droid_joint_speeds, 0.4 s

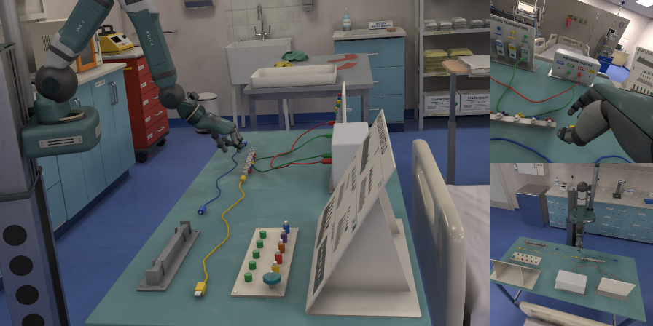R joints 11 30 138 -33 35, 526 -56 91, 29 30 -91, 78 -62 4, 17, tips 15 24 124, 15 70 126, 6 43 74. Torso joints 699. Base. Camera 262 -1720 554, 17 94 -29, 98 -20 -8

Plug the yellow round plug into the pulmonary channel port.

[0.19, 0.38, -0.14, -0.21, 0.23, 0.82, 0.000, 0.000, 0.000, 0.000, 0.000, 0.000, 0.000, 0.000, 0.000, 0.000, 0.000, 0.000, 0.000]
